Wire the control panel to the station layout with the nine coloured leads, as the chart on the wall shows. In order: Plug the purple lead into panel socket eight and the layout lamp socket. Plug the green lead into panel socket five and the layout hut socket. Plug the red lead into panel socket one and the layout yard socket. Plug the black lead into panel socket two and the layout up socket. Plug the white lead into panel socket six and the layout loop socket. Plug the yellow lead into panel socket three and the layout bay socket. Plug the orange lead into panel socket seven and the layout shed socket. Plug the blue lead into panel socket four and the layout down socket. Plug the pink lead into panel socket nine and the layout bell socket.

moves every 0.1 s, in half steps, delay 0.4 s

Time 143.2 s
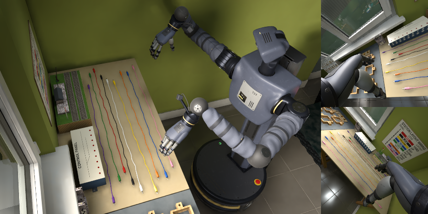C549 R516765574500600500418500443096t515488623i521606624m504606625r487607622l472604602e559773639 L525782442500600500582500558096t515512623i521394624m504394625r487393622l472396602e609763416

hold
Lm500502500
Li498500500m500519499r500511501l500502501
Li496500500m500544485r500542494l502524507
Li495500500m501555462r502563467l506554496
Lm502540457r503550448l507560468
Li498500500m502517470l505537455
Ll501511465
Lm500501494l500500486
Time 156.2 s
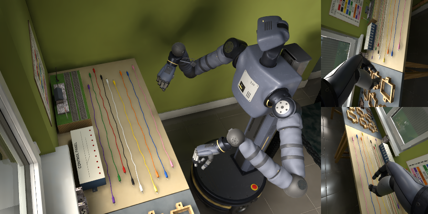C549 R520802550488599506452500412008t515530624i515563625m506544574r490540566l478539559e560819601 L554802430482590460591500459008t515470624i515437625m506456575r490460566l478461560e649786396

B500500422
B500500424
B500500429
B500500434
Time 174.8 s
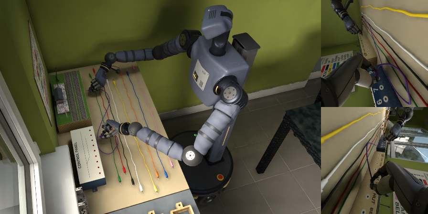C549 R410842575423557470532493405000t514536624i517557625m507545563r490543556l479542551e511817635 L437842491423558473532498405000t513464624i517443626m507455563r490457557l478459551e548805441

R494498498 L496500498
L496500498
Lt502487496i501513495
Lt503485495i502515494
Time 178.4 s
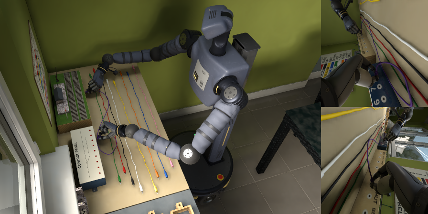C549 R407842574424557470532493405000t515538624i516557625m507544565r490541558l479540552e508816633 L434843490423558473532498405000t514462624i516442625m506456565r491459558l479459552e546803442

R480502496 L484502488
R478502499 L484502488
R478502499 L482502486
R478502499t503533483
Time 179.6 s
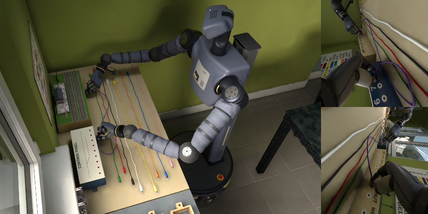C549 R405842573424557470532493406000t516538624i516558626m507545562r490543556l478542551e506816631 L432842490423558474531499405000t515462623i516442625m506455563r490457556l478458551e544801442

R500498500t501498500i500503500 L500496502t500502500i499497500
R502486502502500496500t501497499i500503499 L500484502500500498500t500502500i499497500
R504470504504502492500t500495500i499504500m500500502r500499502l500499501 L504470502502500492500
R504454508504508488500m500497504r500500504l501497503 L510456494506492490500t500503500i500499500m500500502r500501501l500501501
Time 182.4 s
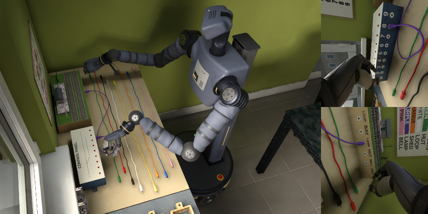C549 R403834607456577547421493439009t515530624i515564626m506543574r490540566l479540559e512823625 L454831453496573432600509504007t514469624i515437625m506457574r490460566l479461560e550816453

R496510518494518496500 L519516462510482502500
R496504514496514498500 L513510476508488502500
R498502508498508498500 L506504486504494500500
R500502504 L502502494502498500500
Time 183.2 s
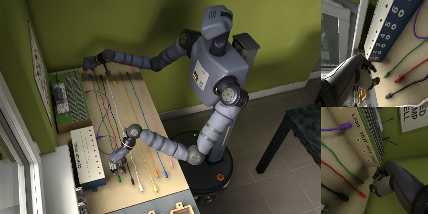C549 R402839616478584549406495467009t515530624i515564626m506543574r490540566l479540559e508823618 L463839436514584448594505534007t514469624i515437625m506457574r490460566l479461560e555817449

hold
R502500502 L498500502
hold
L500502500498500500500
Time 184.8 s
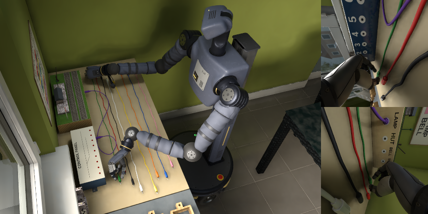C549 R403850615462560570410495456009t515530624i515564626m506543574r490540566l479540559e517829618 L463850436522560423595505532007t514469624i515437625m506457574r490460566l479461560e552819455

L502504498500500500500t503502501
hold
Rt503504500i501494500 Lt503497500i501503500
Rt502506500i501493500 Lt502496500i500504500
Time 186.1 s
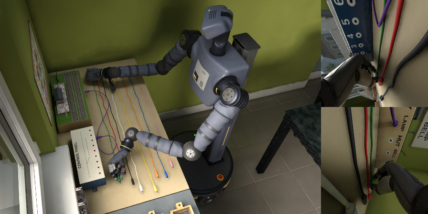C549 R403851614461557572410495456000t514535625i516557626m506544573r490540565l479540559e518829617 L463851436522557421595506531001t513464625i515441627m506457574r490460566l479461560e551819456

R500500500m500500497r500500497l500500498 L502502500m500500497r500500497l501499497
R500498500 L500498502m500500497r500500497
R500490498m500500497r500501497l500500498 L500488504
R502478496t502513496i502485495m500500497l500501498 L498472508m500500497r500499497l500500498
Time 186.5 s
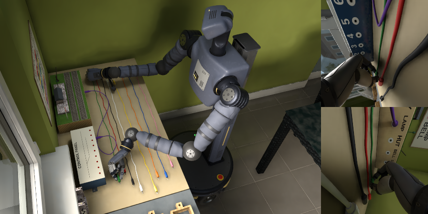C549 R403851614461557572411494456000t514536624i516557626m506544569r490540562l479540556e518829617 L463851436522557421595506531000t514463624i516442626m506456572r490460563l479461557e551819456

R506458490500498500500t502509498i501490497m500500497 L494452516502506496500t501491497i501511496m500500497l500500498
R508444484500496496500t502508498i501492498m500501498r499501499l500501499 L493438522506514492500t501495498i500507498m500500497l500500498e492482482
R507436478498488490500i501492497m500501500r499502499 L493440524510522490500m500499498r499499499l500499499
R509434472498478484500t501509497r500501500 L491452522510526486500t501493498
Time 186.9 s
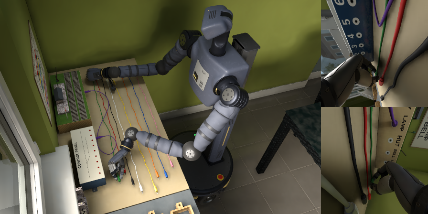C549 R403850614461557572410495456000t514536624i517557626m506544566r490541558l479540553e518829617 L463849436523557421595505531000t514463624i516442625m506456568r490460560l479460554e551818456

R507442470498474482500t501510497i501491497 L492462520510528484500r500499500
R505452472498474480500t501511497i502490497r500501500e470478515 L492466520510528484500
R507460474500474482500t501512496i502488496m500500499e472478513 L492470520510528482500
R505462474500474484500t501514495i502486495r500501499 L490472518510528482500
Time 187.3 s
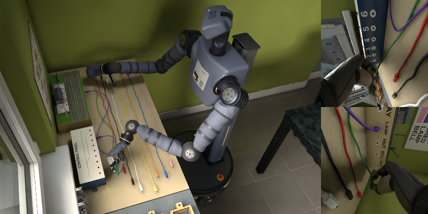C549 R404839611460559570412498452001t515535625i516557626m506545563r490542557l478541552e516828619 L461838440518560422598500522000t514464624i516442626m507456565r490459558l479460552e550816453

R505472476500474486500t501515495i502485494 L492472518508528484500
R507478478500472490500t502516494i503483493 L492476520506528484500
R508486480500470494500t502514496i503486495l500501499 L492480520504528486500
R506492482500468498500t501512496i502488496 L492482520502530488500
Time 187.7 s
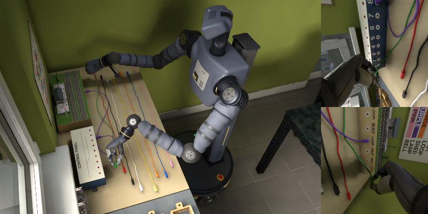C549 R406828604455566560426510434000t514535625i516557626m507545564r490543557l478541552e509821625 L459830446508564423599484498001t514464624i516442626m507455564r490458558l479459552e548811449

R506498484500468500500t501508498i501493498 L493486522502532490500
R508502484498468502500t501509497i501491497l501499501 L491488522502534494500
R506506486496468504500i501492497m500500501r500500501 L493494522500534496500
R506508488496468506500 L493500522500534500500t501492498
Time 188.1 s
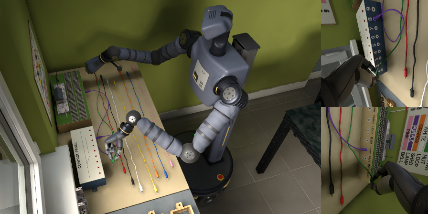C549 R407824599448569551440514421000t514535624i516556626m507545563r490543556l478542551e507818628 L457826449501566425594475479001t514464624i516442626m507455564r490458558l479459552e547809447

R506512490496468506500t501508498r500499501l500500501 L493504524500534504500t501493498
R506516490494470506500 L495508522500534506500t501492498
R506518490492470506500 L496512518502534510500t501493498
R506518490492468508500 L496516516504534512500t501492498
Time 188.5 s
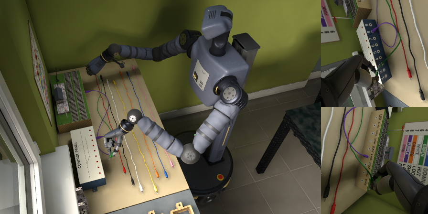C549 R408824595437568537461513409001t514535624i516557626m507545563r490543556l478541551e509816634 L455823454485566426584470456001t514464624i516442626m507455564r490458558l479459552e547807444

R504516490492468508500e512498514 L496520516506534514500t501491497i502509497r499499499
R504518492492470506500 L494522516506532516500t501492498i502508498
R502518492490470506500 L494524516508532516500t501491497i502509497m500500499l500500499
R502520492490470506500 L494522516508532516500t501490497i501511496
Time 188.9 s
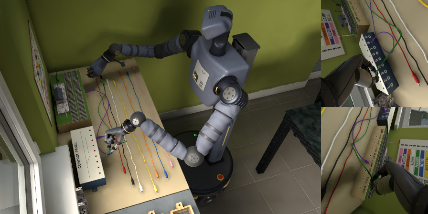C549 R408827592427566518482507402001t514535625i516557626m507545564r490542557l478541552e513815640 L452825460464565433572473436001t514464624i516442626m507455564r490458558l479459552e552808441

R504520490490470504500 L494522514508532516500t501491497i501509497r500500499l500499499
R504518490492470504500 L494522514510530514500t501492498i501507498m500500499
R502512492492476504500 L496520510510526512500t501491497i501508497
R500508492494484502500 L496516506508520508500t501492498i501507498
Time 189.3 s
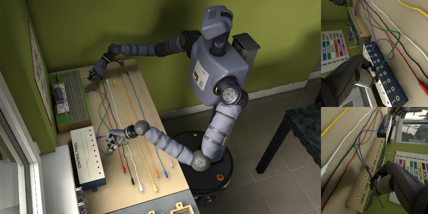C549 R409831589422562496505501400001t514535625i516557626m507545564r490542557l478541552e515814642 L450829464442563448556484419000t514464624i517442626m507455564r490457557l478459552e560810437

R500506494496490500500 L498508504506512506500t501493498m500500501
R500504498498492500500 L498504504504506504500i501506498r500500501l501501501
L500502502502504502500
Lm500500501
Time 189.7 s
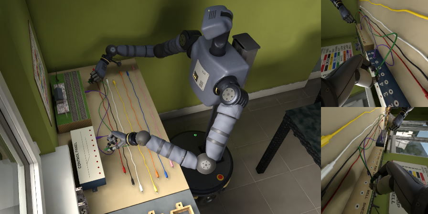C549 R410835586423558475527494404001t514535625i516557626m507545564r490542557l478541552e513816639 L449834468425559468536495407000t514464624i516442626m507455563r490457556l478458551e565808432

hold
hold
R498514498t502512496i502489496 L496514500t501490497i501510497
R494526498t502513496i502488496r499501499l500500499 L492526500i501511496m500500499r500500499
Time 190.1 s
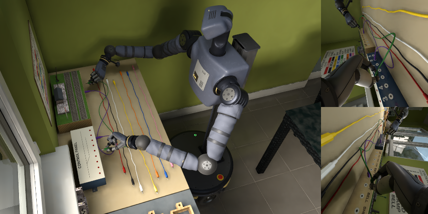C549 R410835585424557470532493405001t514535625i516557626m507545564r490542557l478541552e512816638 L448835469423557473532499405001t514464624i516442626m507455564r490457557l479459552e566808432

R490532496m500500499 L490532500t502489496l500499499
R486528494t501513496 L488528496
R486518494r500500499 L486518494m500500499r500499499
R488506496 L488506496
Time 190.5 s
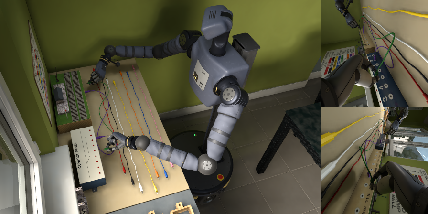C549 R409836585424557470531493405001t514535625i516557626m507545564r490542557l478541552e512816638 L448836469423557473532499405000t514464624i516442626m507455564r490457557l479459552e565808432

R490500496 L490500498
R492498498 L492498496
R496500498 L494498498
R496498498 L494500498t501487496i502512496
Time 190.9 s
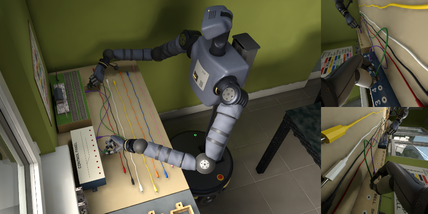C549 R406842584424558470531493405000t514535624i516557626m507545563r490543556l478541551e510817634 L445842468423558474532499405000t514464624i516443625m507455563r490457556l478458551e563809434

Lt501485495i503514495
R496500500 Lt501483494i503516494
Rm500500499 Lt501481493i503519492
Rt502514496i502487496 Lt501479492i503521491
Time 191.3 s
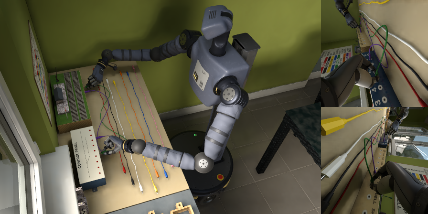C549 R405842584424558470532493405000t514535624i516557626m507545563r490543556l478541551e509817633 L444842468423558474531499405000t515464624i516443625m507455563r490457556l478458551e562808434

Rt503516494i503484494 Lt502477491i504523490
Rt503520493i504480492 Lt502475489i505525488
R494502498t503524491i504477490 L494500496t502474488i505526487
R492502496t502515495i498485494l500501499 L492500494t502473488i505527487
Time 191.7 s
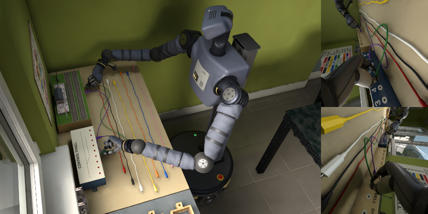C549 R405842584424558470531493405000t514536624i516557626m507545563r490543556l478541551e508817633 L443842468423558474531499405000t515463624i517443625m507455563r490457556l478458551e562808434

R492502492500500500500t505514495i495485493 L490500492
R488502494t508517494i501482492 L488500492
R486502496t507521492i503480491l501500500 L488500494
Rt503516494i502485494 Lt502481493i502519492
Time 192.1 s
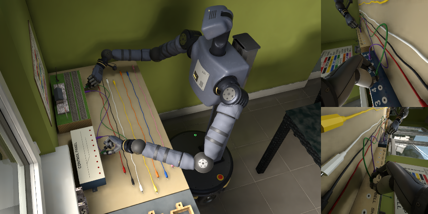C549 R404842584424557471531493405000t513538624i524555626m507545562r490543556l478541551e508816633 L443842468423558474531499405000t514463624i516443625m507455563r490457556l478458551e561808434

R498502500t499505499i497495498l500500501 L496500498t501494498i501506498
R504504500t497498500i494501500l499500500 L500500500t500501500i501499500
R502502498t498497500i498502500 Lt500502500i501498500
Rt500496500i499503500 L500502500t500503500i500497500
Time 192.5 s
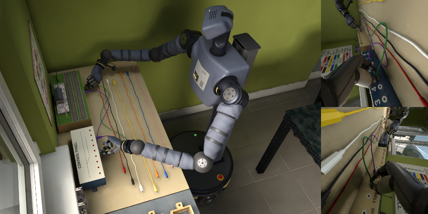C549 R403842583424557471531493405000t515536624i520556626m507545562r490543556l478542550e507816632 L442842467423558474531499405000t514463624i517443625m507455563r490457556l478458551e561808434

R502502502t500496500i499505499m500500501l501500500 L500504502t500503500i500497500
R502504504t501497500m500500502r500498503l501499503
Rt501499500m500499507r500498507l501498505 Lm500500502r500501502l500501501
Rt502500500m500499505r500499504l501498506 L502502500t501501500i499500500m500501505r500502503l501502502
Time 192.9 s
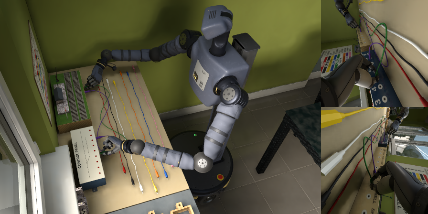C549 R404842583423557471531493405003t513534624i517558626m507545562r490543556l477542551e508817632 L442842467423558473532499405002t514465624i517441625m507455563r490457556l478458551e561808434

Rt501502500m500499507r500499507l501498505 Lt502500501m500501509r500503508l501503507
Rt501506500i500496500m499500506l501499504 L500500500t501496501i499505500m499501509r500502508l501502508
Li500505500
Rt500505500i500496500 Lt500494500i500506500
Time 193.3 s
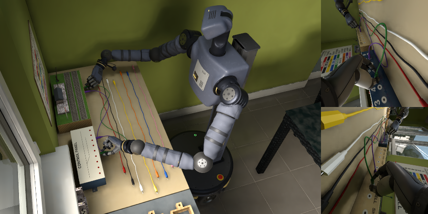C549 R404843583424557471531493405008t513530624i516563625m507544565r490541559l478541553e508817632 L442842467423557473532499405006t513468624i517438625m507455563r490457556l478458551e561808434

Rt500505500i500496500m500500501 Lt500497499i500502499
Rt501506498i501494498 Lt501487495i502512495m500500499r500500499l500500499
Rt502516494i503484494m500500497r500500497l500501498 Lt502477490i504522490m501500497r500500497l500500497
Rt503525488i505475488l501500497 Lt503471487i505527487l501500497
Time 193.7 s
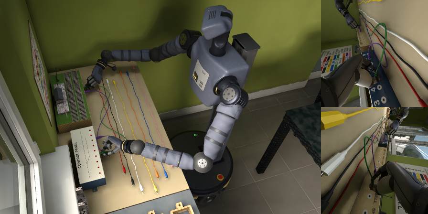C549 R404843583424557471531493405002t515535624i516561625m506544573r490540566l479539559e508817632 L442843467423558473532499405002t515466625i516441626m506457573r490460565l479461559e561808434

Rt503526488i504475488m500500497r500500497l501500497 L502500500m500500497r500500497
Rt503526488i505474488m500500497r500500497l501501498 Lt504473488m500500497r500500497l501499497
Rm500500497r500500497l501500498 Lt504481493i502519492m500500497
Rm500500497r500500497l500500498 Lt504488496i501512495m500500497r500500497l500500498
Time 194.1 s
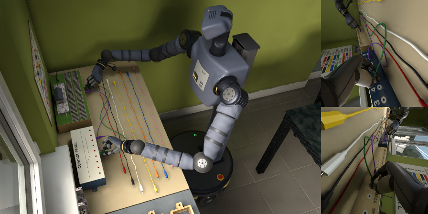C549 R404843583424557471531493405000t515537624i516559625m506544572r490540565l478540558e508817632 L442843467423557473532499405000t515463624i518443625m506457572r490460564l479461558e561808434

Rm500500497r500500497l500500498 Lm500500497r500499497l500500498
Lm500500497l500500498
Rm500500497r500501498l500501498 Li502513496m500500497r500499498l500499498
hold
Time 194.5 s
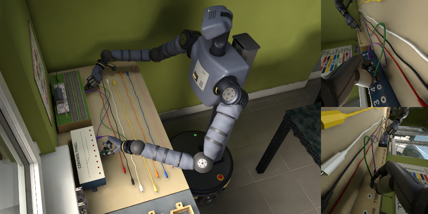C549 R404843583424557471531493405000t514538624i516558625m506544569r490540561l479540555e508817632 L442843467423557473532499405000t514463624i517443625m507457568r490460560l479460555e561808434

Rm500500497r500501498l500501498 L502498500t503487496i502514495m500499498r500499498l500499499
L502498498t503486495l500499499
Lt503485495i502515494m500499499r499499499
Rm500501499r500502499l500501499 Lr499498499l500499499
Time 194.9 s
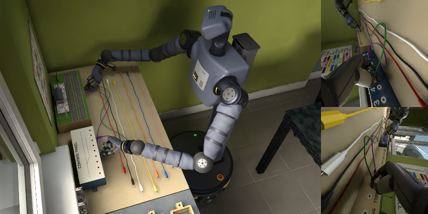C549 R404843583424557471531493405000t514538624i516558625m506544566r490540559l479540553e508817632 L442843467423558473532499405000t515464624i516442625m507456565r490459558l479460553e561808434

Lt503484494i502515494
R500500498t505530485i506470484 Lt503480492i503519492r500499500
R498498498t506533483i507467482r499501500 L500498498t504477491i504522491
R494498498i507466481 L496498496t504476491i504523490
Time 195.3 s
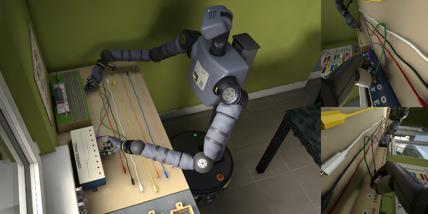C549 R404843583424557471531493405000t514538624i516558625m506544563r490541557l478541551e508817632 L442843467423558474531499405000t515464624i516443625m507455563r490458556l478459551e561808434

R492500498t505534482 L492498494t505476490i505524489
R488500496 L490498494t504474489i504526487
R484500498 L488500490t505471487i505529485
R482502498 L486502486t505467484i507532483
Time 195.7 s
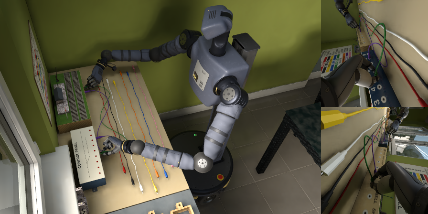C549 R404843583424557471531493405000t515538624i516558625m506545563r490543556l478542550e508817632 L443843467423558474531499405000t515463624i516443625m507455563r490457556l478458551e561808434

R482502496 L484500488t504465481i507534480
R482502496 L482500488
R480502496 L482500486
R478502497 L482500486
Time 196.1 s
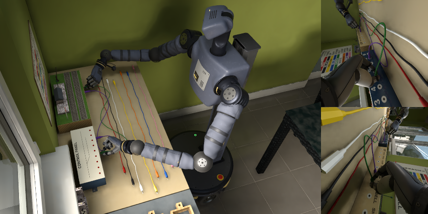C549 R403842583424558470532493405000t515539624i516558625m506545563r490543556l478542550e506816631 L442842467423558474531499405000t516463624i516443625m507455563r490457556l478458551e560807434

L482500486
R482502494 L480500488
R486502496 L482500488498498502500
L482500488t502467483
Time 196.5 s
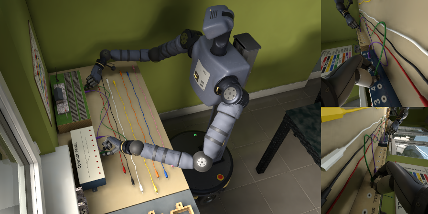C549 R403842583424558470532493405000t516539623i516558625m506545563r490543556l478542550e505816630 L442842466423558474531499405000t517462624i517443625m507455563r490457556l478458551e560807435

hold
hold
R494502496t502524489i504475488 L496500496t501476489i504526487
R500500496t501507498i501492498 L502500500t500493498i501508498
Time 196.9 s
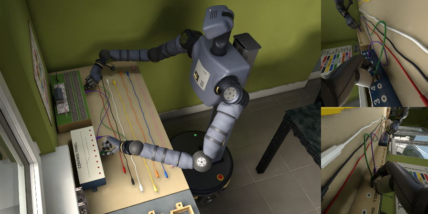C549 R402842583424558470532493405000t516539623i516558625m506545563r490543556l478542550e505816630 L441842466423558474531499405000t518462624i517442625m507455563r490457556l478458551e559807435

R502500496t500499500i500501500 Lt500501500i500499500
R500498498t500498500i499502500 L502498500t501502500i500498500
R500486498500500496500t500498500i499504500 L502486500502500496500t501503499i500497499
R504468502502500492500t500498500 L502468502504498492500t500505500i499497500m500500501
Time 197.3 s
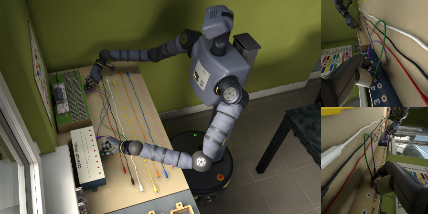C549 R402842583424558470532493405000t516539624i517558625m506545563r490543556l478542550e505816630 L441842466423558474531498405000t517462624i517442625m507455563r490457556l478458551e559807435

R508448516504508488500t500499499i500502500 L508452502506490488500t499505500i499497499m500500504r500500503l500501501
R511438530504518486500t500497500m500501503r500500503l500499501 L516446500506480488500t498503501i499499500m500501504r500502506l501502505
R511452540500528490500t500497500m500499507r500498506l501498505 L518456498506472492500m500501507r500504505l500502504
R509472546498534496500t500497501m500497506r500499504l501497505 L518474496506466498500m500500504r500502505l501501506
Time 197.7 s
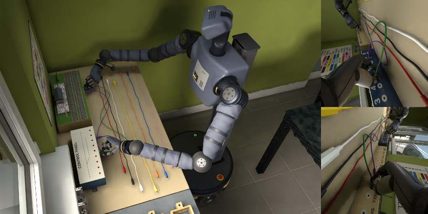C549 R402841582424558471531493405003t515535624i516561625m506545563r490543556l478542550e505816631 L441841466423558474531498405003t518465624i517439626m507455563r490457556l478458551e560807434

R505486548498536500500i499500500m500499506r500498505l501499505 L514486494506462500500t499500500m500499504r500499503
R503490546498536500500m500501503l500500503 L514490492504462502500m500500502r500499503l501501504
R503496544498536500500m500501503r500498503l500500503 L514492492502462504500m499500502r500500502l500500502
R503500540500536498500m500500502r500500502 L514494492502462504500m499500502l500500501
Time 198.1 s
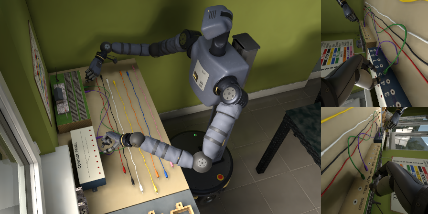C549 R404830588427565481519492402007t515532624i516563625m506545566r490542559l478541552e507812639 L444832466432565467544499410008t516470624i516437625m507456568r490459561l478460554e560805433

R503502534500536496500m500500502r500500502 L514494492502462504500r500501501
R503504532498536496500m500500502l501500501 L514496492502462504500m500500502
R501506530498536494500 L514498492502462502500
R501508530498536492500 L514500492502462502500
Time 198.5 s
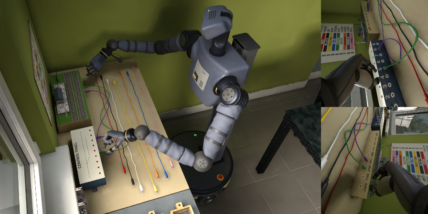C549 R405828601425566503488491401008t515530625i515563625m506544572r490540564l478539558e516812646 L448829463444566449569504428008t515470624i516437625m506456572r490459565l479461559e562815441

R499508530498536492500 L514500490502462502500
R501510526498534492500 L516502488502464500500
R501510524498534492500 L516504488504464500500
R499512524496534492500 L518506486506464500500
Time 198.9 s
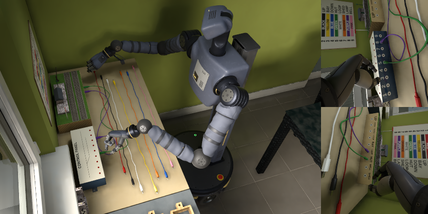C549 R406829607430568519465491407008t515530625i515563625m506544574r490540566l479539559e519814645 L451828461457566438585507448008t515470624i516437625m506456574r490460566l479461559e561819447

R499514524494534490500 L520510484508466498500
R499514524494534490500 L520512482510466498500
R499512526496534492500 L522516479512468498500e492498504
R499512526494534492500 L524520479516470498500e496492490
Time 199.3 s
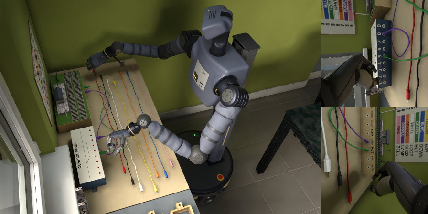C549 R406832614441573535442492419008t515530625i515563625m506544574r490540566l479539559e519818640 L455829458475568431596509473008t515470624i516437625m506456574r490460566l479461559e559823455

R499512524492534492500 L525524475518470498500e502496494
R499512522494534492500 L527524473518472500500
R498512520494530494500 L526522479516476500500
R498510518494524496500 L520516484514480500500
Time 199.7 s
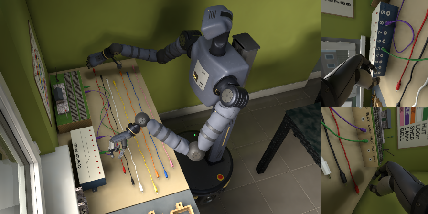C549 R406835620457578544423493437008t515530625i515563625m506544574r490540566l479539559e517822633 L460832454493573432600508499008t515470624i516437625m506456574r490460566l479461559e558824459

R500506514498516498500 L512512490510486500500
R500502508500508498500 L506506494
L502502498502498500500
R500500500
